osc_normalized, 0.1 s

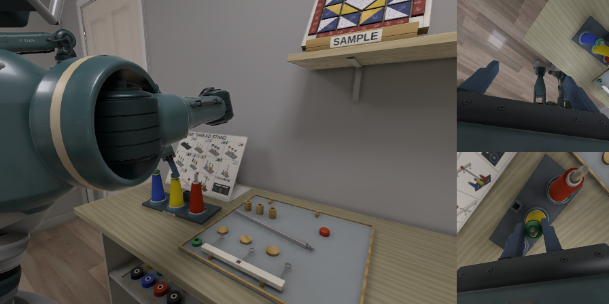R 528 -70 957, 17 -26 -95, -86 -52 -1, 29. L 494 308 1231, 0 0 -100, 0 -100 0, 110. Base. Camera -224 -430 1217, 96 20 -22, 20 -98 -1

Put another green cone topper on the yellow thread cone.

[0.000, 0.000, -0.006, 0.000, 0.000, 0.000, 0.99, 0.000, 0.000, 0.000, 0.000, 0.000, 0.000, -1.00, 0.000, 0.000, 0.000]
